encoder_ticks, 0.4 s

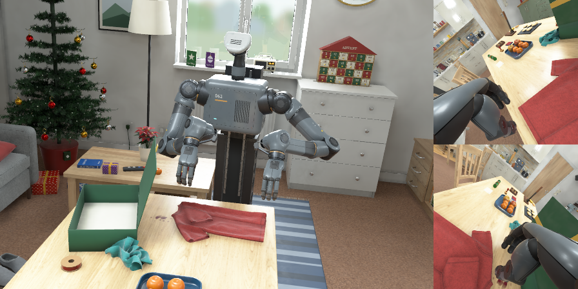R joints 22 15 -34 120 2 -98 40, 549 -70 182, -1 0 -100, 100 4 -1, 37, tips 17 21 123, 26 73 124, 6 74 124, -15 74 121. L joints 8 56 -21 133 28 -80 51, 529 242 172, 0 -1 -100, -100 -5 0, 36, tips 17 -21 123, 26 -73 125, 6 -73 125, -15 -73 121. Torso joints 663. Base. Camera 2102 381 917, -92 -21 -34, -25 97 7
2296,2224,1665,3411,2067,930,2506,37,17,21,123,26,73,124,6,74,124,-15,74,121,2142,2681,1806,3559,2366,1133,2631,36,17,-21,123,26,-73,125,6,-73,125,-15,-73,121,663,0,0,2048

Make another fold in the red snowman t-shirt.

2345,2197,1654,3270,2077,1024,2510,32,17,25,123,26,72,124,6,72,124,-15,73,121,2178,2645,1753,3488,2325,1166,2636,30,17,-25,123,26,-71,125,6,-70,124,-15,-72,121,663,0,0,2048
